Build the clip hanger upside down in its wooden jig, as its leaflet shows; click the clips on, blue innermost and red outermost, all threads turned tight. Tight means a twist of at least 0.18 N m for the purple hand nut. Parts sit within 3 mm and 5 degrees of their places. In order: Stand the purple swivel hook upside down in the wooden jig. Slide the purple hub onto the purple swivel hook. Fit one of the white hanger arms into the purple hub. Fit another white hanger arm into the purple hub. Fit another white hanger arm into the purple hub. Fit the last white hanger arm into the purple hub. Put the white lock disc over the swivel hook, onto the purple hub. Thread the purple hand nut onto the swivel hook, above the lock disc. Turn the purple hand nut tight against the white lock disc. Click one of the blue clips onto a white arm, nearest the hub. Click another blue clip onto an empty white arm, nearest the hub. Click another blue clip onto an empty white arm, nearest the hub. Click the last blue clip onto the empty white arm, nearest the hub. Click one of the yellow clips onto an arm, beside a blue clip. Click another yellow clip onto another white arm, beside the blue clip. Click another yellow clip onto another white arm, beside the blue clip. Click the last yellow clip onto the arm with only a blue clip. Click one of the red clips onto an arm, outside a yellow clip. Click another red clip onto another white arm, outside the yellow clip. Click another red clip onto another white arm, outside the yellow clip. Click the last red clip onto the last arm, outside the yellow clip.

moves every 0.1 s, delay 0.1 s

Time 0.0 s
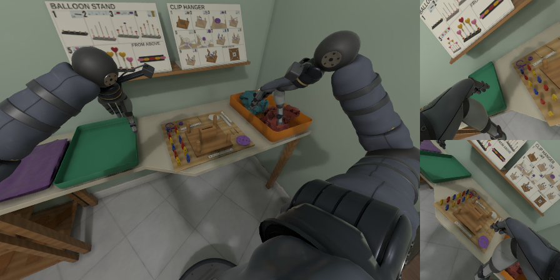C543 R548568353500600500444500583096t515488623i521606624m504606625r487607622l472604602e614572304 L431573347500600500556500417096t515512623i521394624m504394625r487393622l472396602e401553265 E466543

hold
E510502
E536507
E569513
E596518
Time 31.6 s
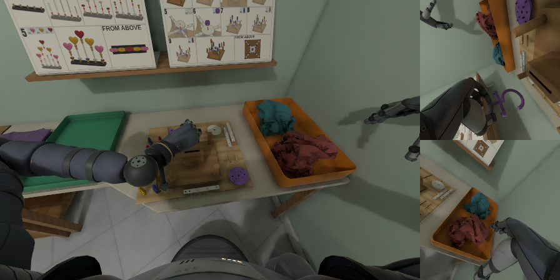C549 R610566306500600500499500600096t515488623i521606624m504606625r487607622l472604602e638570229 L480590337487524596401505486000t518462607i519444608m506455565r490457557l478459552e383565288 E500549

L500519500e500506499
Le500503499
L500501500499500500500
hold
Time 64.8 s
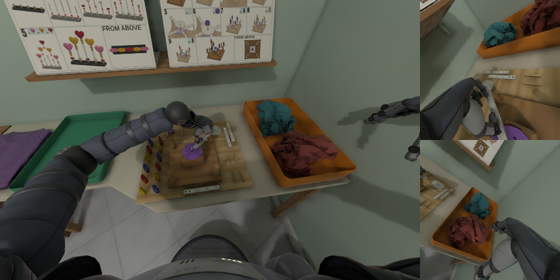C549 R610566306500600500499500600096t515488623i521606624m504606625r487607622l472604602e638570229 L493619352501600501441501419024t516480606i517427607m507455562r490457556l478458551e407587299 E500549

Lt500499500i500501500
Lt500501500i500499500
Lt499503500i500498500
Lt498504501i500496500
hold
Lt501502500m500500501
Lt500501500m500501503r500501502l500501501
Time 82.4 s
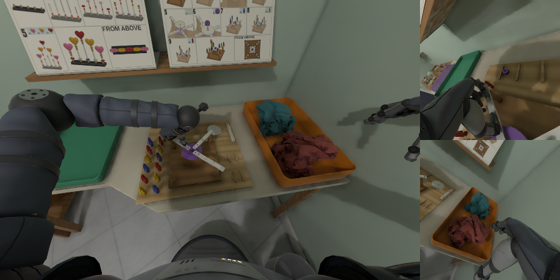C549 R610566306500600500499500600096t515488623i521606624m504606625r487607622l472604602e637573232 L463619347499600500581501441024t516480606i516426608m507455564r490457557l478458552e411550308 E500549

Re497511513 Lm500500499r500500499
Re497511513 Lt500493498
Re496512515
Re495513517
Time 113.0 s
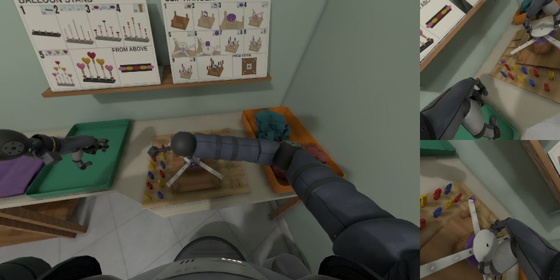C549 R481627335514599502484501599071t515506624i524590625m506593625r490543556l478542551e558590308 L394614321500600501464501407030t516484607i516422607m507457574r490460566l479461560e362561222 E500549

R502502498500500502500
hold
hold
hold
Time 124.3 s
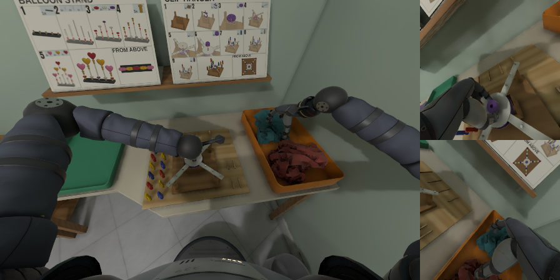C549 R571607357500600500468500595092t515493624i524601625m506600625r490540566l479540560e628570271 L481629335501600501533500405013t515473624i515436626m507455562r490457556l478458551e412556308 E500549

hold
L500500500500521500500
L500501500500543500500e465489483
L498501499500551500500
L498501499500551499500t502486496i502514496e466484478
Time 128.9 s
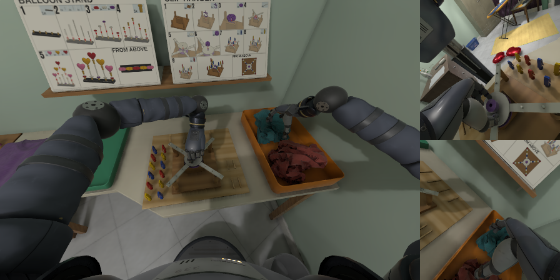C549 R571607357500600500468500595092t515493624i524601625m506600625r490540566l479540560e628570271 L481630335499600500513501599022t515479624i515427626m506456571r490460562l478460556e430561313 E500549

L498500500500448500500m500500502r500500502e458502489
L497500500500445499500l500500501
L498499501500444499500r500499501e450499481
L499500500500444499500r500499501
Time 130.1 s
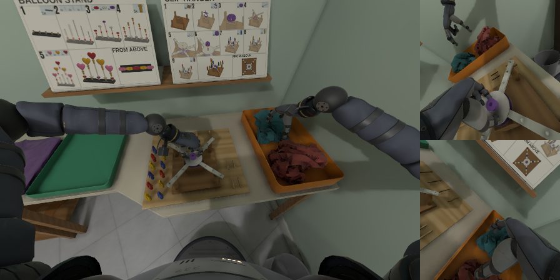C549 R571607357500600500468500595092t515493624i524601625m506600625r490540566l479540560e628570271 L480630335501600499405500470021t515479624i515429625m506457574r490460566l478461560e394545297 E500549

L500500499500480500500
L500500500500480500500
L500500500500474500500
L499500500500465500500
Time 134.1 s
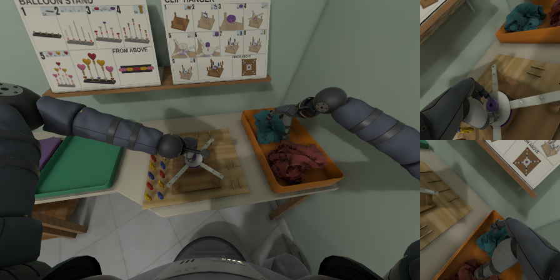C549 R571607357500600500468500595092t515493624i524601625m506600625r490540566l479540560e629570271 L481631334500600500467500406012t516472624i515434625m506456564r490459557l478459552e402543302 E500549

L500499500499535499500t499488497m500499499r500499499l500500499
L501499500499529499500
L501499500500526499500e528465504
L500498501500516500500e522475503
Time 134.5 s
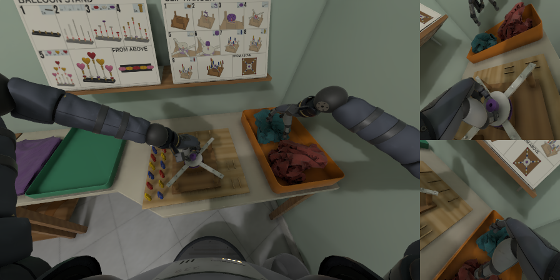C549 R571607357500600500468500595092t515493624i524601625m506600625r490540566l479540560e628570271 L481630334501600499421500438013t516472624i515434625m506455562r490458556l478459551e403531299 E500549

L500498501500506500500
hold
hold
hold
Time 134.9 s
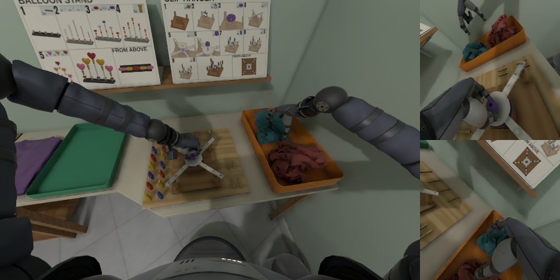C549 R571607357500600500468500595092t515493624i524601625m506600625r490540566l479540560e628570271 L480630335501600499413501451013t516472624i515434625m506455562r490458556l478459551e408525300 E500549

hold
Lt499491497i502511497r500499500
Lt500496499i501504499
Lt500501500i500499500r500501500
Lt500502500i500498500r500501500
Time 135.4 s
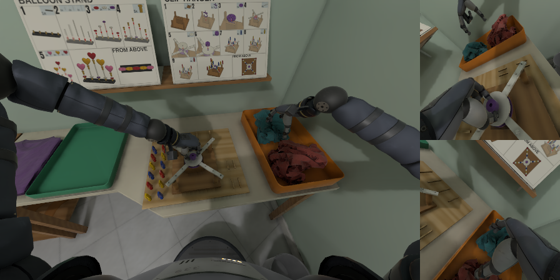C549 R571607357500600500468500595092t515493624i524601625m506600625r490540566l479540560e628570271 L480630335501600499413500451014t516473624i515434625m506455562r490457556l478459551e408525300 E500549

Lt500503500i500497500
Lt500504500i500496500
Li500497500m500501502r500500501l500501501
Lm500501506r500502503l501502503
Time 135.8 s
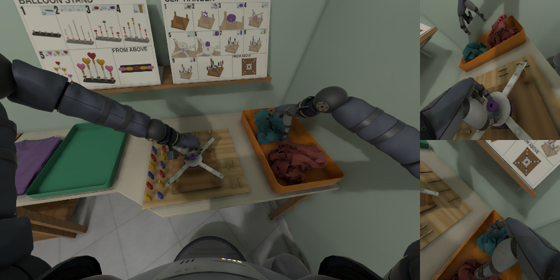C549 R571607357500600500468500595092t515493624i524601625m506600625r490540566l479540560e628570271 L481630335501600499413500451019t516476624i515430625m506455562r490458556l478459551e409525300 E500549

L500500499500498500500r500501506l501501505
L501501498500488500500t499501500m500500506r500501504l501501503e473529496
L499501499500476500500m500500506r500500503l500500502
L497499501500468500500r500500502l500500502
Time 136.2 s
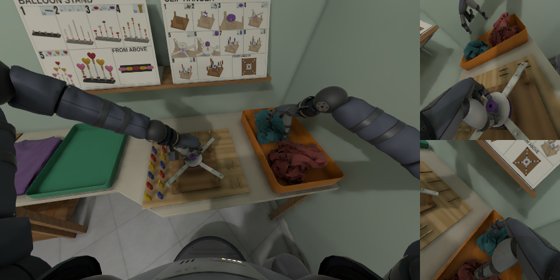C549 R571607357499600500468500595092t515493624i524601625m506600625r490540566l479540560e628570271 L481630334501600499417500445021t516478624i515428625m506456569r490460561l479460555e403530300 E500549

L498499501500460500500r500500502l500500502e489537501
L501499500501454500500m500500502r500500502e508528510
L502499499501451500500r500500502l500500502e523519517
L501500499500450501500r500500502
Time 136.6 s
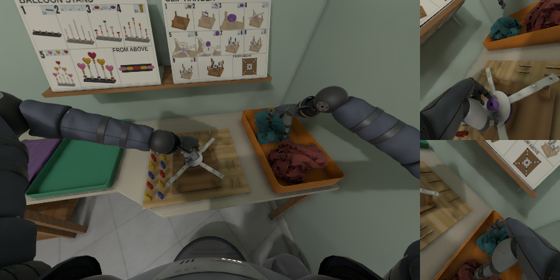C549 R571607357500600500468500595092t515493624i524601625m506600625r490540566l479540560e629570271 L480630335501600500461500408021t515478624i515428625m506456573r490460564l478461557e398547300 E500549

L501501499500450501500e539515522
L501501499500451501500r500500501l501500501e542514520
L501501499500451501500e544509518
L501500499499451501500e542508514
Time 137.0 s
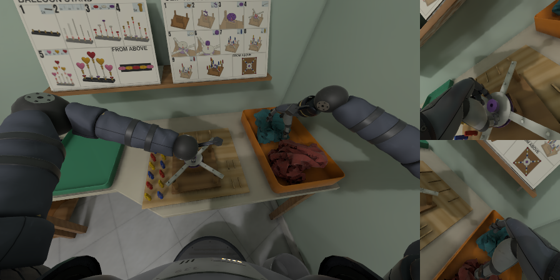C549 R571606357500600500468500595092t515493624i524601625m506600625r490540566l479540560e628569271 L480629334502600501534500406021t515478624i515428625m506456574r490460566l478461559e412553308 E500549

L501501499499451501500e537511510
L501502499499454501500e535504508
L501500499499471501500
hold
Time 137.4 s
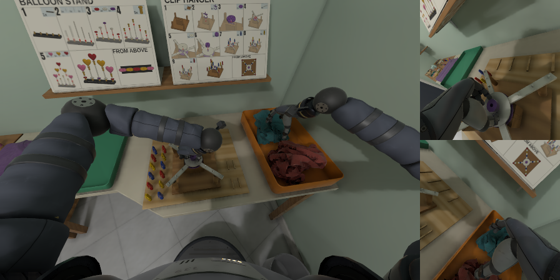C549 R571607357500600500468500595092t515493624i524601625m506600625r490540566l479540560e628570271 L480630334501600501588500452021t515478624i515428625m506456574r490460566l479461559e428557313 E500549

L500499500500499500500
hold
Lt500496500i500504500
Lt500495500i500505500
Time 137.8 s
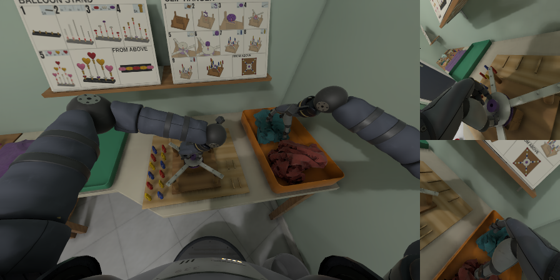C549 R571607357500600500468500595092t515493624i524601625m506600625r490540566l479540560e629570271 L481629334500600501592500461021t515478624i515428625m506456574r490460566l479461559e430556314 E500549

Lt500495500i500505500
Lt500496500i500505500
Lt500496500i500505500
Lt500498499i500503499
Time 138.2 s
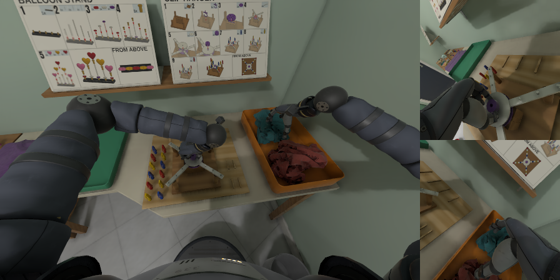C549 R571607357500600500468500595092t515493624i524601625m506600625r490540566l479540560e628570271 L481630334500600501592500460014t515473625i515433626m506456574r490460566l479461559e430556314 E500549

Lt501493498i501507498m500500498r500500499l500500499
Lt501488497i502511497m500500497r500500497l500500497
L500500499500503500500t501487497i502512497m500500497
L499500500500522500500i501513496m500500497r500500497l501500497
L499500500500542500500m500500497r500500497l501499498e477484495
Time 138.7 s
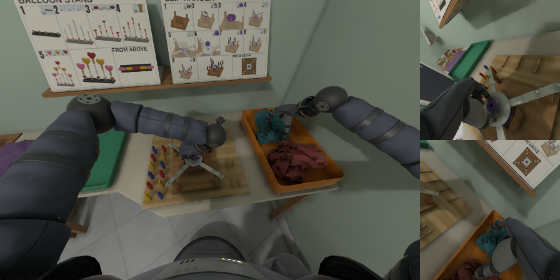C549 R571607357500600500468500595092t515493624i524601625m506600625r490540566l479540560e628570271 L481630334500600501591500459012t516472624i516434625m507456572r490460564l479461557e429556313 E500549

L499500500500551500500t500488497m500500497l501499498
L499500500500553500500m500500497r500500497l500500498e465479489
L499500500500553500500
L499500499500553499500m500500497r500499497l500500498e459485481
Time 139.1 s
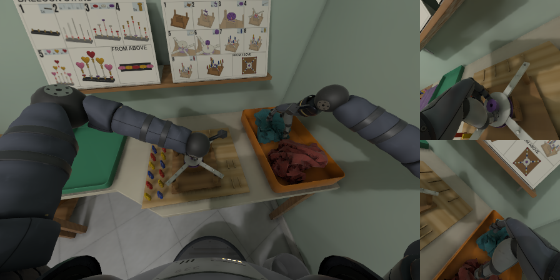C549 R571606357499600500467500595092t515493624i524601625m506600625r490540566l479540560e628570271 L481629334500600501543500410012t516472624i515435625m507456568r490460560l479460554e418549310 E500549

L499500500500553499500
L499500500500552500500t499487497m500500497r500499498l500499498e466486479
L499501500500552500500e478479483
L500501500499549499500m500499498r499499499l500499499
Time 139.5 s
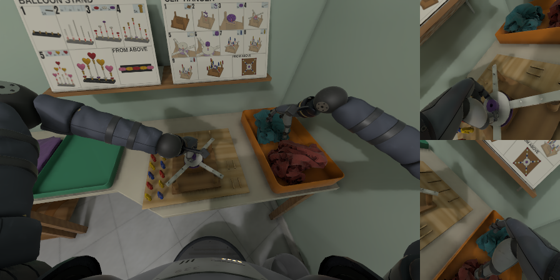C549 R571607357500600500468500595092t515493624i524601625m506600625r490540566l479540560e629570271 L481630334500600500465500406012t516472624i515435625m507456565r490459558l479460552e402542302 E500549

L500500501500534499500
L500500501500517499500
L500500500499509499500t500488497r500499499e504492500
L499500501500507499500
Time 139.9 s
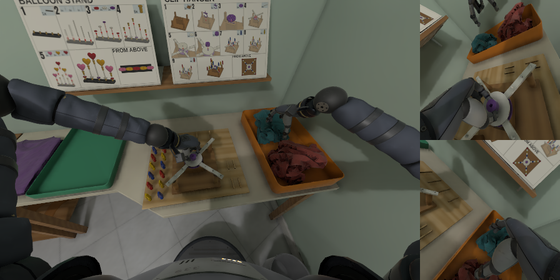C549 R571607357500600500468500595092t515493624i524601625m506600625r490540566l479540560e628570271 L480630334500600500423500436012t515471624i515434625m507455563r490458557l478459551e401533299 E500549

L499500500500507500500
L500500500500507500500e510491502
L501501500500507500500
L500501500500507500500e513488502
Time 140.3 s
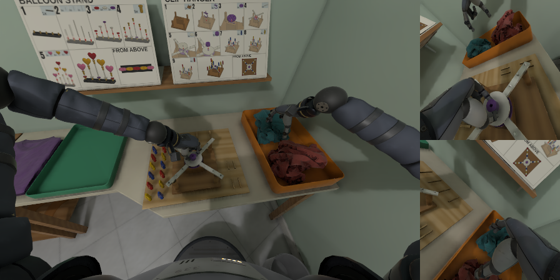C549 R571607357500600500468500595092t515493624i524601625m506600625r490540566l479540560e628570271 L480630335501600500417501445012t515472624i515434625m507455563r490457556l478459551e404529300 E500549

L499500500499507500500e512489502
L500500500499507500500e506495501
L501501501501509500500e486517499
L501501500501512500500e465542495
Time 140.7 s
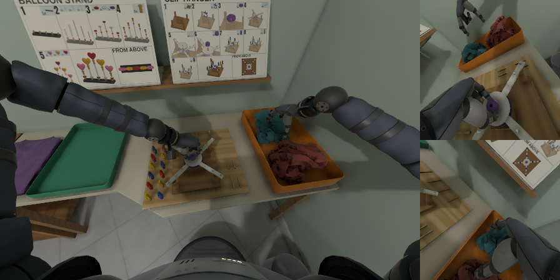C549 R571607357500600500468500595092t515493624i524601625m506600625r490540566l479540560e628570271 L480630335501600499411500454012t515472624i515434625m507455563r490457556l478459551e408525300 E500549

L499500500500514500500
L499501500500519500500e473550493
L500501500500528500500e481557495
Re500499500 L499500500500533500500e493554498
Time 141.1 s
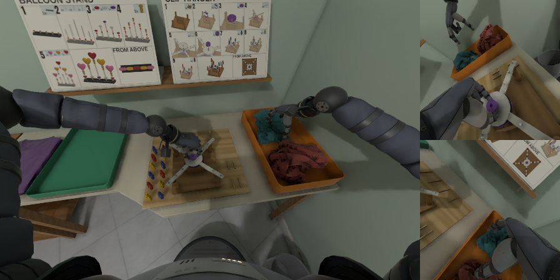C549 R571607357500600500468500595092t515493624i524601625m506600625r490540566l479540560e629570271 L481630335500600500403500474012t515472624i515435625m507455563r490457556l478459551e396543298 E500549

L499501500500539500500
L500501500500547500500
L501501501500552500500e535515521
L501501501500553500500
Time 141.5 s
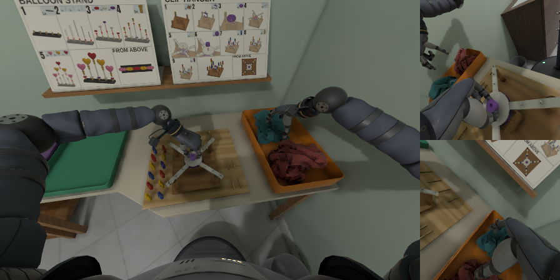C549 R571607357500600500468500595092t515493624i524601625m506600625r490540566l479540560e629570271 L481630335500600499403500523012t515472624i515434625m507455563r490457556l478459551e398561301 E500549

L501501500500553500500e546504522
L500501500500553501500
L500501500500553501500e549493517
L500501500501553501500
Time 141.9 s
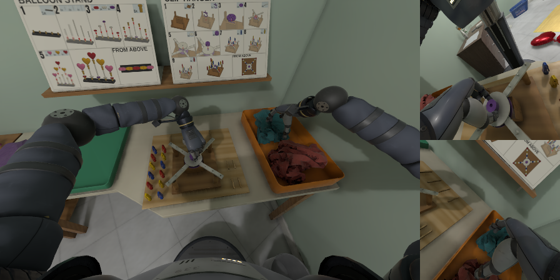C549 R571607357500600500468500595092t515493624i524601625m506600625r490540566l479540560e628570271 L481630335500600499456501590012t515472624i515434625m507455563r490457556l478459551e416564310 E500549

L500501500501542501500e533493508
L500501500500521502500
Lt499488497i502513497
hold
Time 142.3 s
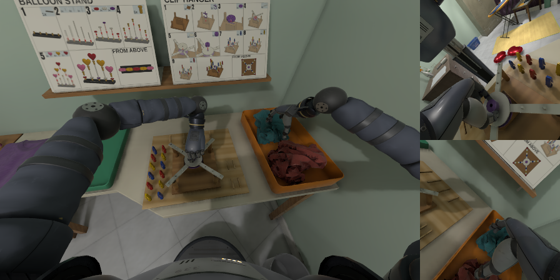C549 R571608357499600500468500595092t515493624i524601625m506600625r490540566l479540560e628570271 L481631334500600499511501599012t515472624i515434625m507455563r490457556l478459551e429562313 E500549

hold
Lt500494498i501507498
Lt501500500i500500499
L499501500501500500500t501501500i500498500
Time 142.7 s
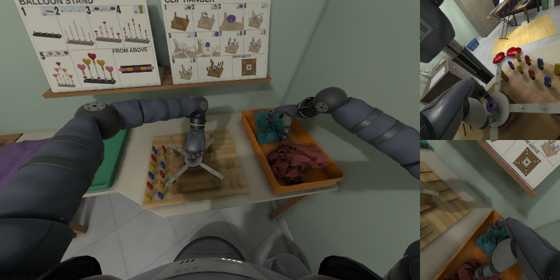C549 R571608357500600500468500595092t515493624i524601625m506600625r490540566l479540560e628570271 L481631334499600499513501599013t515473624i515434625m507455563r490457556l478459551e430562313 E500549

Lt500502500i500497500
Lt500504500i500496500
Lt500505500i500496500m500501503r500501502l500501502
Lm500501507r500503503l501503503
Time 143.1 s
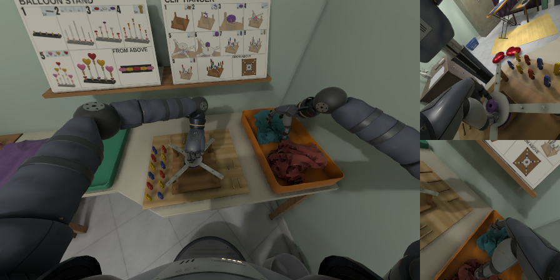C549 R571607357500600500468500595092t515493624i524601625m506600625r490540566l479540560e628570271 L481631335499600500513500599018t515476624i515430625m507455563r490458556l478459551e430562313 E500549

Lt500503500i500499500m500502507r500502506l500502505
L500500500500487500500t500501500m499500506r500501504
L500500501500465500500m499500505l500500502
L498500501500450500500m500500502r500500502l501500502e462502491
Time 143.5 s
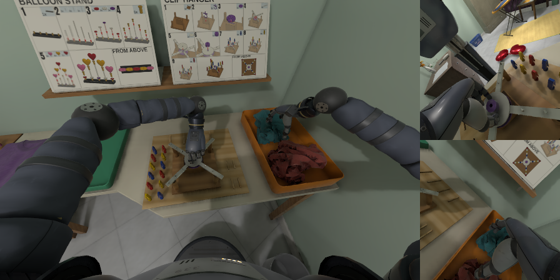C549 R571608357499600500468500595092t515493624i524601625m506600625r490540566l479540560e628570271 L481631335499600500498500600021t515479624i515428625m506457571r490460562l478461556e428562313 E500549

L498500500500446499500m500500502r500500502
L498500500500445499500t500499500r500500502e451498482
L499500500500444499500r500500502l500500502
L499500500500444500500r500500502e454492476
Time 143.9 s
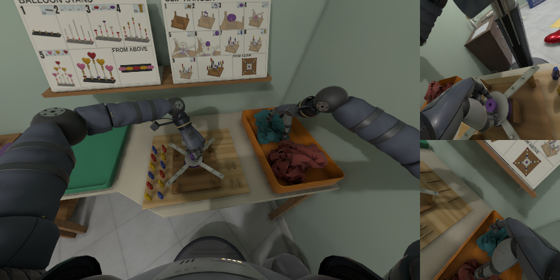C549 R571607357500600500468500595092t515493624i524601625m506600625r490540566l479540560e629570271 L481630335499600499426500568021t515478624i515428625m506457573r490460564l479461558e411562307 E500549

L499500500500446499500
L500500500501452499500e471480482
L500500500501462499500
L500500500500469499500e495470495
